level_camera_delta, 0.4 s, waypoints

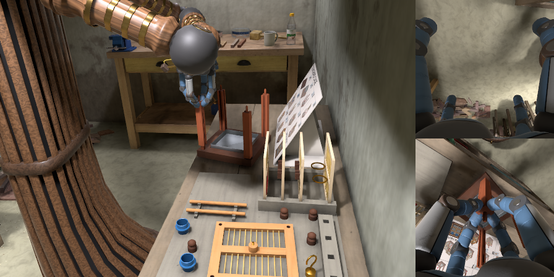R -61 447 1221, 2 100 0, 41 -1 91, 16, tips 0 -18 178, 19 1 177, 0 17 178, -17 0 178. L -72 568 2072, 0 100 0, 62 0 -79, 195, tips 0 110 179, 110 0 179, 0 -110 179, -110 0 179. Camera 673, -3 44 90, 100 7 0

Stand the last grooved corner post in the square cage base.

R500511500500500500485t500530479i460500468m501458466r542500465
